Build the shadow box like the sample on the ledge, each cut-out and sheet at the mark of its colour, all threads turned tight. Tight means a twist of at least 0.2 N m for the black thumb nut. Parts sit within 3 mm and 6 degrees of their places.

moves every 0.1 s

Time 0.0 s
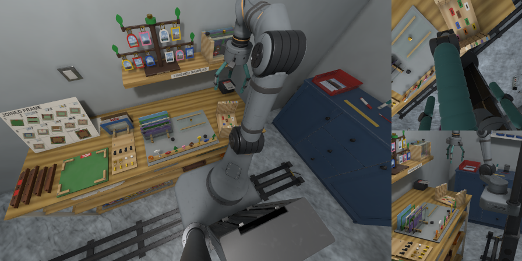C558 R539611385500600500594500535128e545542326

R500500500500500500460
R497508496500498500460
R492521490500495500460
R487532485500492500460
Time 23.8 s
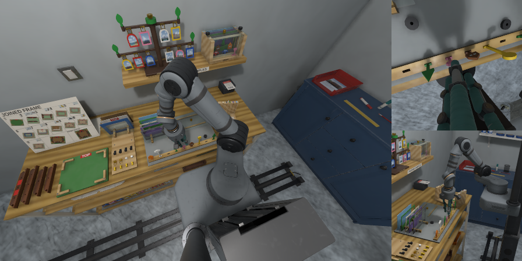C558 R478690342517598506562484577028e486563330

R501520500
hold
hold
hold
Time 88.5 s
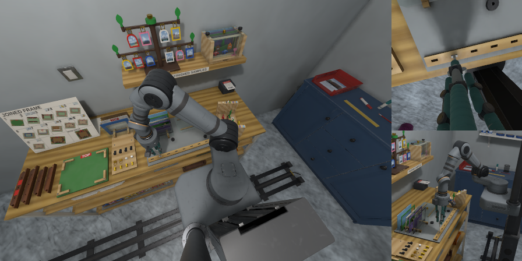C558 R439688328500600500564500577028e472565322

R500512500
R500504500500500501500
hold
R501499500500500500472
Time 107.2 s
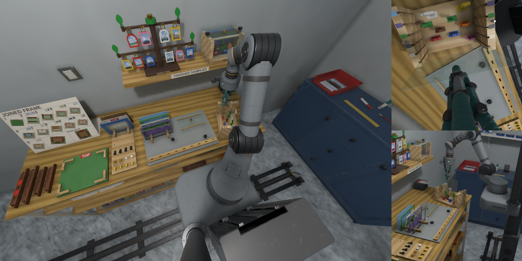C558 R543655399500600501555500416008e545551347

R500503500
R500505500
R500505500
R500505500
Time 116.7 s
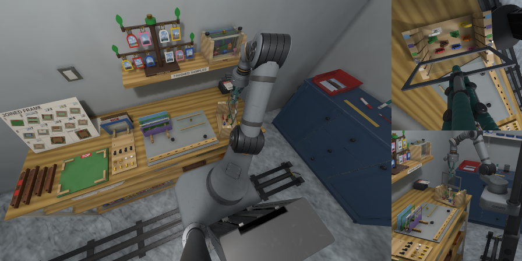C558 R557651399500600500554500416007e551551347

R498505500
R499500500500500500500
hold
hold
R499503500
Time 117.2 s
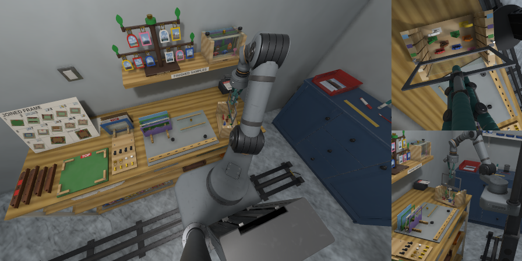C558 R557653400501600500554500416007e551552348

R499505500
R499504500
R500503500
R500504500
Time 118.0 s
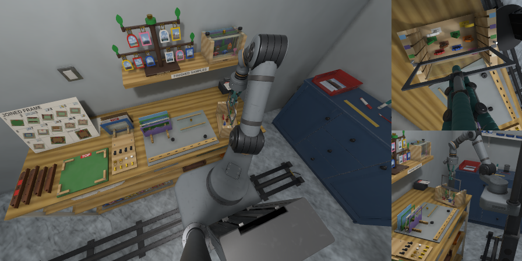C558 R556657400501600500554500416007e551553349

hold
hold
R500515500
R500530500
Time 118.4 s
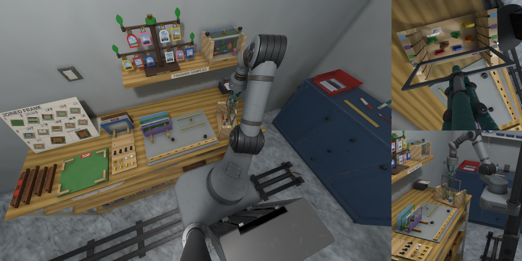C558 R556659400501600500554500416007e551554351

R500538500
R500539500e506518516
R500539500e506519516
R500536499
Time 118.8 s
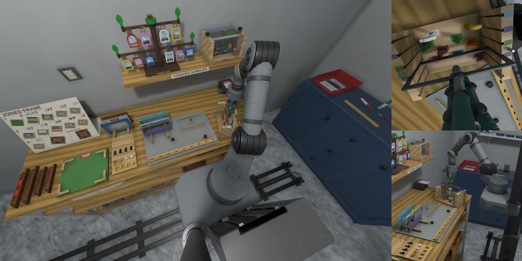C558 R557674399501600499554499416007e553561358

R500528500
R500518500500500500510
R500509500500500501509
hold
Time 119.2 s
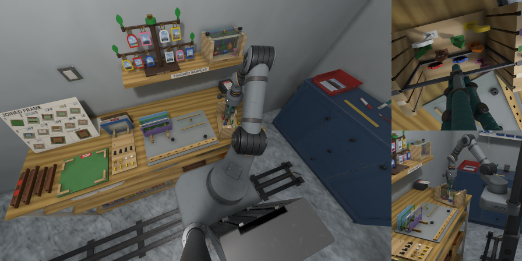C558 R556685399500600500554500416015e554566362

hold
hold
hold
R500485500
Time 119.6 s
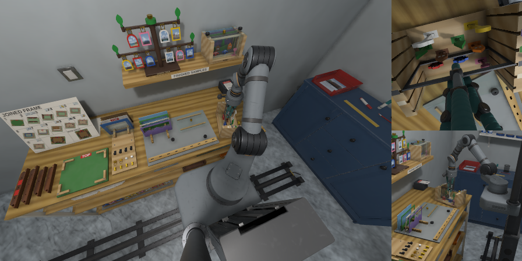C558 R556685399500600500554500416016e554566362

R498470499500499500500
R488460497500495499500
R475460495500489499505
R457474494499482500500
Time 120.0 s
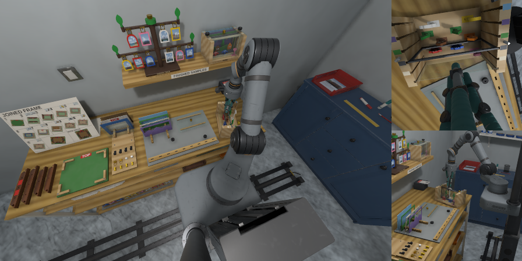C558 R549668398500600501564501423020e550557354

R444491491499477500500
R438500490499475500500
R437502489499474500500
R439501489500474501500
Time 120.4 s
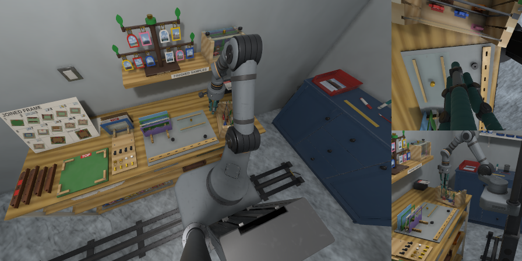C558 R523668393501600500588499452021e535554352

R439501489500474501500
R439501489499475500500
R438502490499475500500
R438502490500475501500
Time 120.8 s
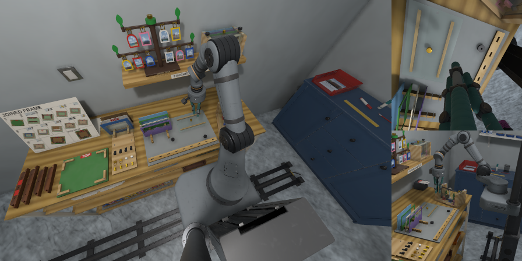C558 R496669388501600500599499489021e518555351

R439501490500475501500
R440501489500475501500
R439501489500474501500
R439501490500474501500
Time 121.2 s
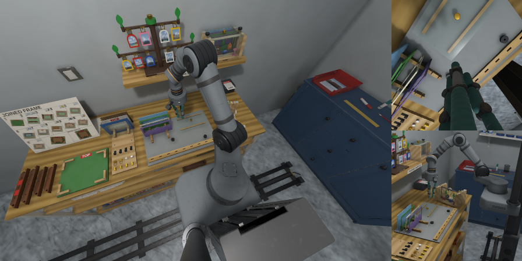C558 R470669384500600500596500527021e501558349

R439501490500475501500
R440502489500475501500
R440503489500475500500
R441507490500476500500
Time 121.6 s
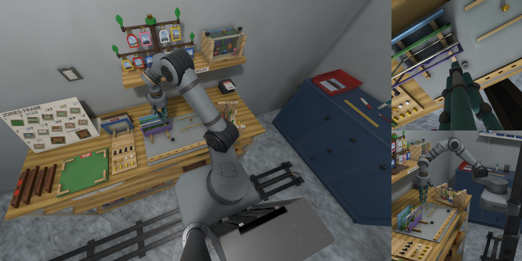C558 R443670379501600499579500561021e483564348

R444513491500477501500e462526498
R460520494500483501500
R479523497501491501500
R493515500501497502500
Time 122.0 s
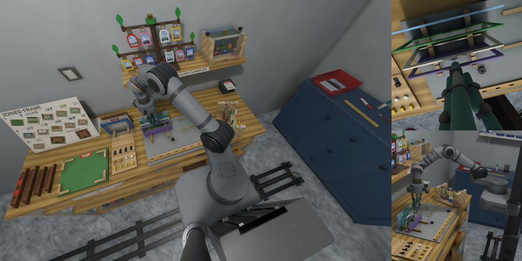C558 R428678376501600500564500577021e470574347

hold
R501499500500500501500
hold
hold
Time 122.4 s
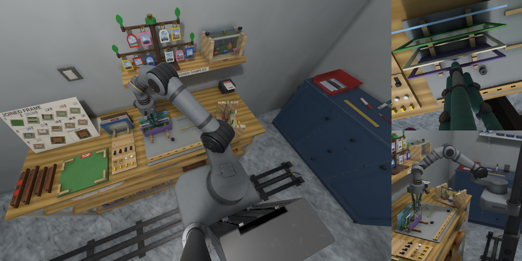C558 R428678376500600500564500577021e470574347

R500503500
R501505499
R501507499
R500508500
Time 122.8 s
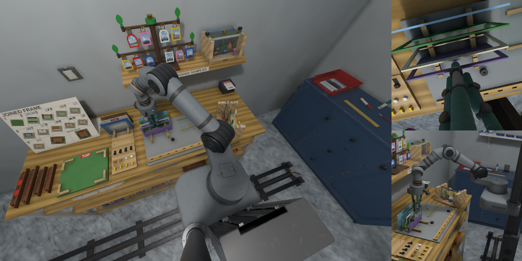C558 R428680376500600500564500577021e469575348

R500510500
R500511500
R500512501
R499510502
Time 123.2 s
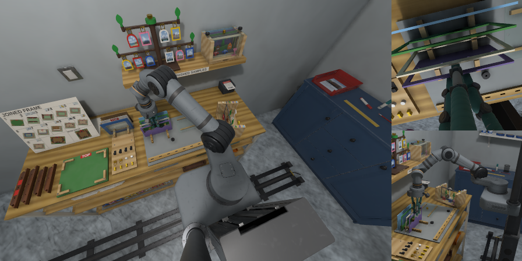C558 R428686376500600500564500577021e468578348

R499506502
hold
hold
R500500500500500500479
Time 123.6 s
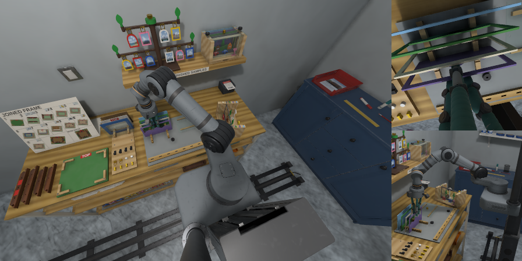C558 R428687376500600500564501577021e468579349

R500500500
hold
hold
hold
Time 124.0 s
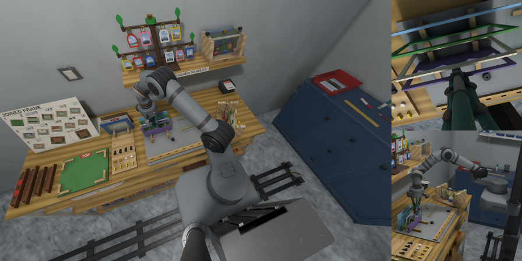C558 R428687376500600500564501577008e468579349

hold
hold
hold
hold
hold
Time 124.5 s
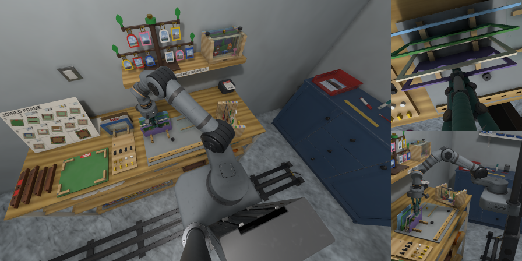C558 R428687376500600500564500577007e468579349

R500487500
R500473499
R502459495
R504449490
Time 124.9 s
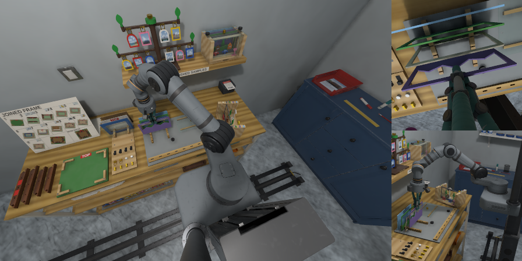C558 R429673375499600500564501577007e471572346

R505443487
R507440486500501499500
R519446490500506499500
R534456496499511499500
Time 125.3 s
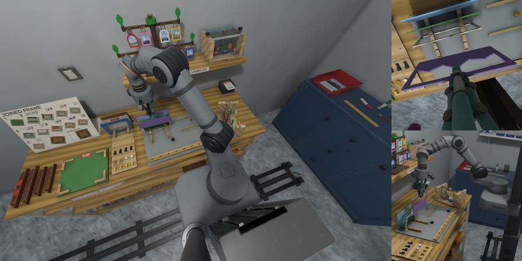C558 R435649370499600501568500573007e480558339

R550474505499518499500
R560492512499523499500
R564500514499524499500
R563500514499524499500
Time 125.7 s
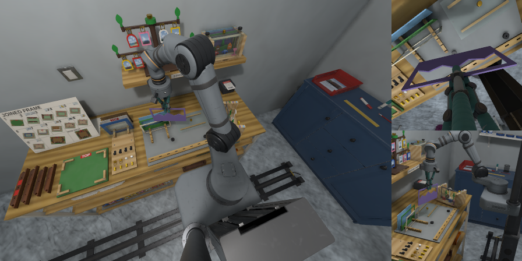C558 R460645375499600500588501547007e498550337

R563500514500525499500
R563500514500524499500
R563500513500524499500
R562500514500525499500e537497500
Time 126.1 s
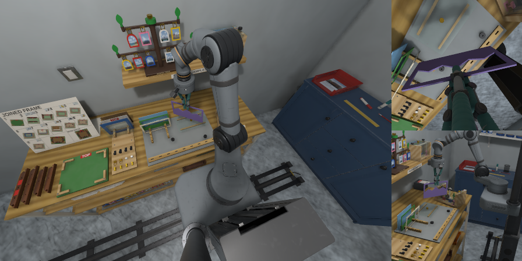C558 R487645381500600500599500511007e515546337

R562500514500524499500
R563500514500524500500
R562500514500524500500
R562500513500524499500
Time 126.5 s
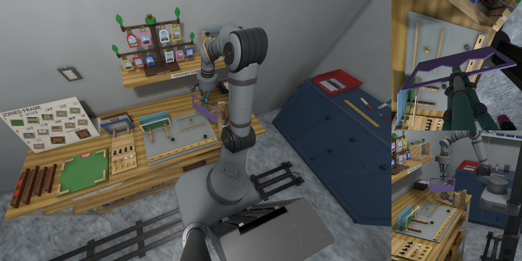C558 R511645387499600500598501479007e530545337

R563500514500524499500
R563500514500524499500
R563500514500524499500
R562500514500524499500
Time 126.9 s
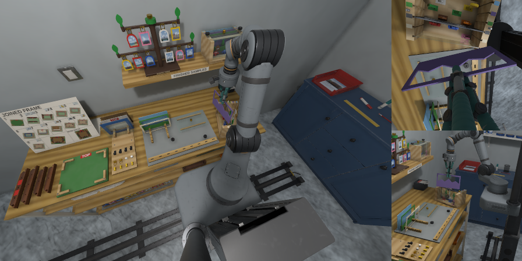C558 R538645393500600499584500445007e542547340

R563500514501524499500
R561500513501524499500
R551504511501520499500
R538510508501515499500
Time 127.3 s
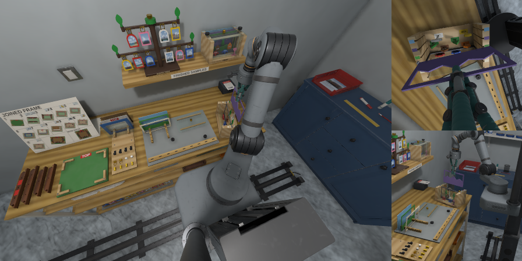C558 R566646399500600500558500419007e554551345

R521517505500508499500
R506521502
R499514501501500499500
R498505500
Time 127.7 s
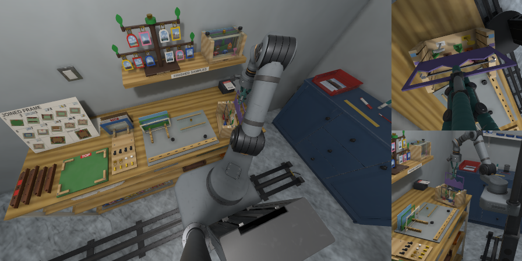C558 R570653400501600500554500416007e557553349

hold
hold
R500502500
R500505500
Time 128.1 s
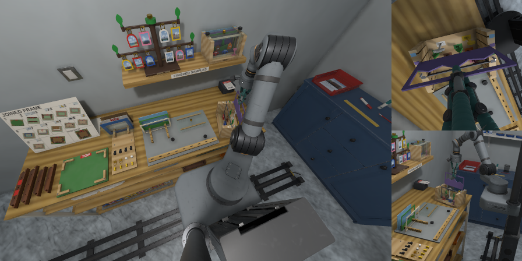C558 R569654400501600500554500416007e557553349

R500505500
R500503500500499501500
R500503500
R501505500500500500500
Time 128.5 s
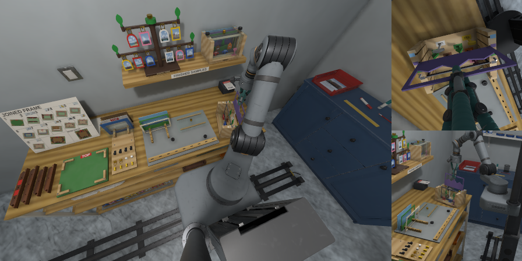C558 R569655400500600500555500416007e558554350

R500506500
R500505500
R500503500
hold
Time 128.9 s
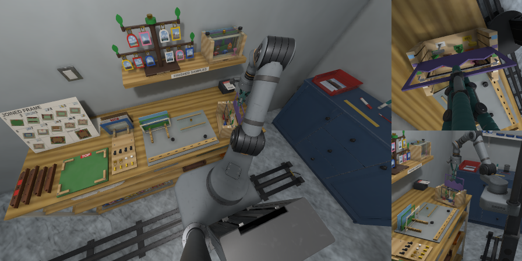C558 R570657400500600500555500416007e558555350

hold
hold
R500514500
R500530500
R500539500
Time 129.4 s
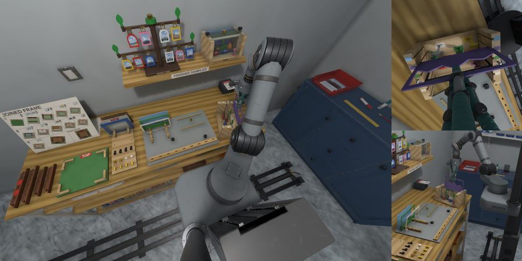C558 R570663400500600500555500416007e559557353

R500540500
R499538500
R499534500
R500527500
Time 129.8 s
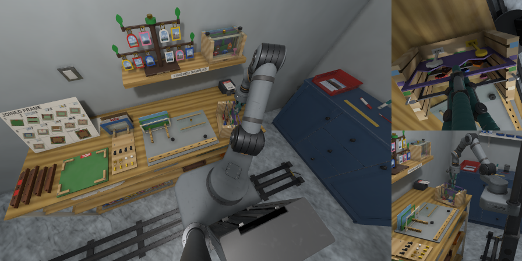C558 R569680400500600500555500416007e560564361

R500519500500500500510
R500509500500500500509
hold
hold
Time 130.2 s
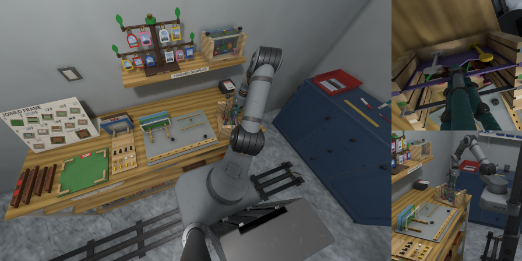C558 R569685400500600500555500416015e561567363

hold
hold
R500485500
R498470500500499500500e499484484
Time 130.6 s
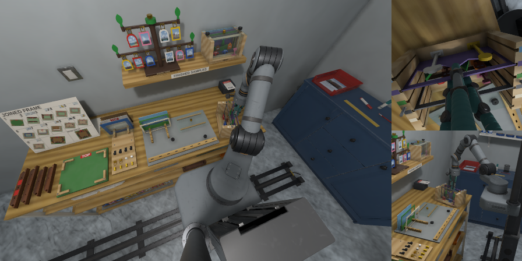C558 R569683400500600500555500416016e560566361

R489459498500496500500
R477458496500491500505
R457473495500484500500
R442492494499479500500
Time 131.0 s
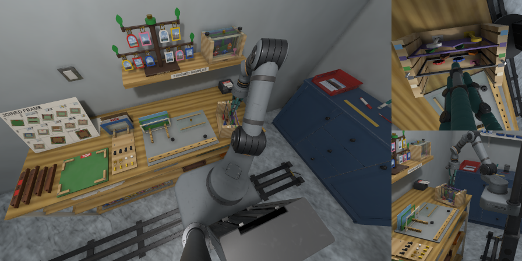C558 R559668399500600501565501424021e554557354

R436500493499477500500
R437501492499477500500
R438501491499477501500
R438501492499476501500
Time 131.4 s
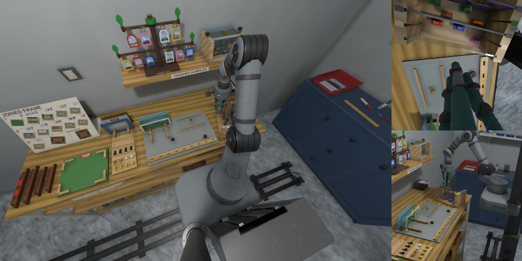C558 R532668395500600500587500451021e538554353

R438501493500477501500
R439502492500477500500
R439501492500477500500
R439501493500477501500
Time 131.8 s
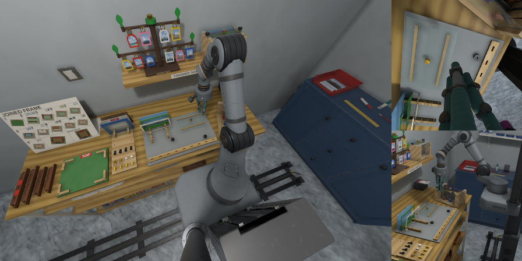C558 R505668392501600500599499485021e521554352

R439501493499477501500
R439501492499477501500
R438501492500477501500
R438501493501477501500
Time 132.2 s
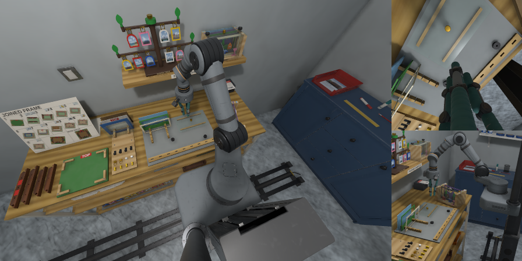C558 R478669388500600500598500520021e504557351

R439501493500478501500
R439501493500478500500
R439502493500477500500
R438503492500477501500
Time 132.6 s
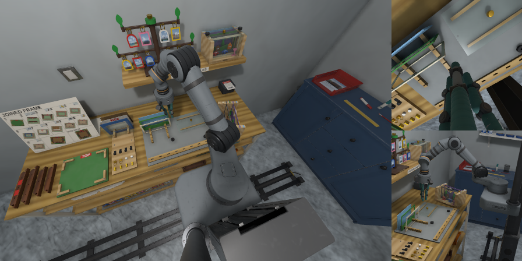C558 R451669384501600499585500552021e486563350

R440507493500478501500
R444513493501479501500
R460520495501485501500
R478523498500492501500
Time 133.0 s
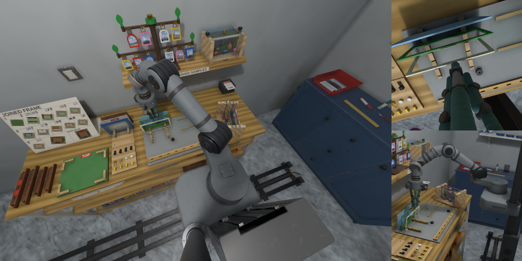C558 R430673381501600499567500574021e469574349

R492515500500497501500
R499505501501499501500
hold
hold
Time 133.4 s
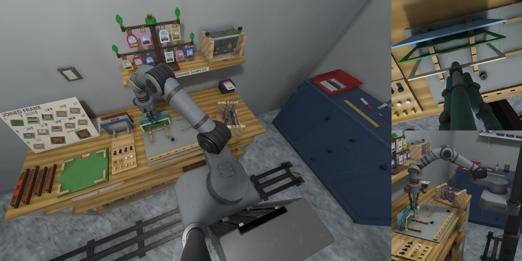C558 R426679381500600500564500577021e467576350

R500505500500500501500
R500510500
R501513500
R500512501
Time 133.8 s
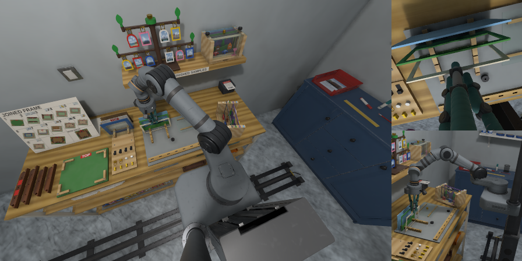C558 R426681381499600500564501577021e467578350

R499512504
R497510508
R498506506
hold
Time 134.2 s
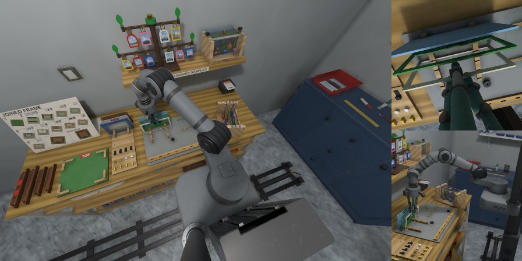C558 R426686383499600500564501577021e465582352

R500500500
R500500500501500500479
hold
hold
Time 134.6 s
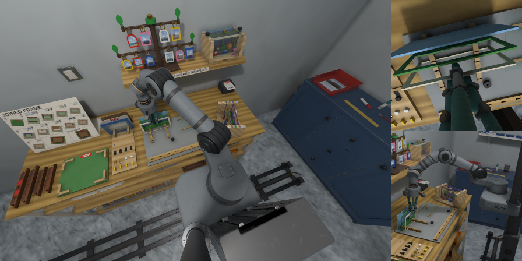C558 R425686383499600501564500577015e465582352

hold
hold
hold
hold
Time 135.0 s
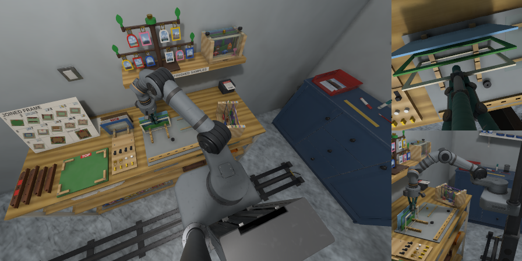C558 R425686383499600501564500577007e465582352

hold
R500487500
R500473499
R503460493
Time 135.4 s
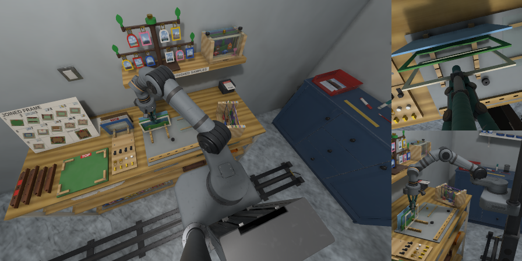C558 R426681383499600501564500577007e467578351

R505452487e516472486
R506445483e518469482
R509442483499501500500
R517445485499505499500
